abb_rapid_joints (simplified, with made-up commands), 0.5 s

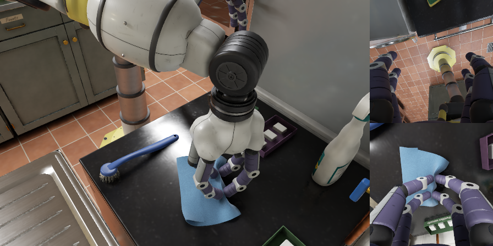R joints 106 -7 -124 45 -53 78 141, 873 29 875, 1 -2 -100, 14 99 -2, 1, tips 29 -4 233, 29 23 233, -29 13 235, -29 -13 235. L joints -25 147 48 133 133 -63 159, 412 220 1028, 0 0 -100, 0 -100 0, 202, tips 29 117 235, 29 -117 234, -29 -117 234, -29 117 234. Torso joints 548. Camera 1205 -209 1467, -66 28 -70, 39 92 0
T_ROB_R: MoveAbsJ [106.3,-7.4,-124.5,44.5,-53.3,78.3,141.2], v10, fine, tool0;
T_ROB_R: g_MoveTo 1.1;
T_ROB_R: Set_thumb [29.4,-3.9,232.7];
T_ROB_R: Set_index [29.5,22.8,232.9];
T_ROB_R: Set_middle [-29.5,13.2,235.0];
T_ROB_R: Set_ring [-29.5,-12.6,235.0];
T_ROB_L: MoveAbsJ [-25.0,146.7,48.2,133.1,133.4,-62.9,158.7], v10, fine, tool0;
T_ROB_L: g_MoveTo 201.7;
T_ROB_L: Set_thumb [29.5,116.9,234.5];
T_ROB_L: Set_index [29.5,-116.9,234.5];
T_ROB_L: Set_middle [-29.5,-116.9,234.5];
T_ROB_L: Set_ring [-29.5,116.9,234.5];
Set_torso [548.1];

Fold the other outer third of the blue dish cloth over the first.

T_ROB_R: MoveAbsJ [107.1,-3.0,-120.8,48.7,-51.5,73.7,140.2], v50, fine, tool0;
T_ROB_R: g_MoveTo 0.0;
T_ROB_R: Set_thumb [29.4,-1.2,231.5];
T_ROB_R: Set_index [29.5,17.7,231.5];
T_ROB_R: Set_middle [-29.5,-0.2,229.9];
T_ROB_R: Set_ring [-29.5,0.7,229.9];
T_ROB_L: MoveAbsJ [-25.0,146.8,48.3,133.1,133.4,-62.9,158.8], v10, fine, tool0;
